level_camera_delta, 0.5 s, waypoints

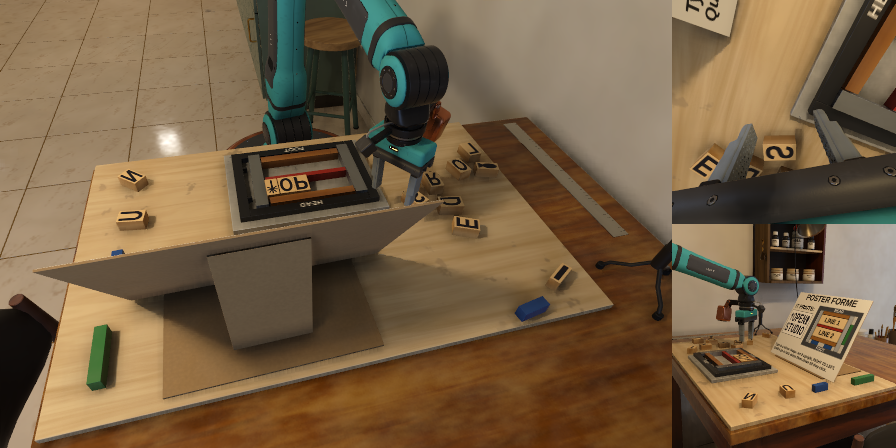R 125 514 601, -1 100 0, -77 -1 64, 64. Camera 593, 2 71 70, 100 -3 0

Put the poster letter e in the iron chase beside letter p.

R635503460500446500500
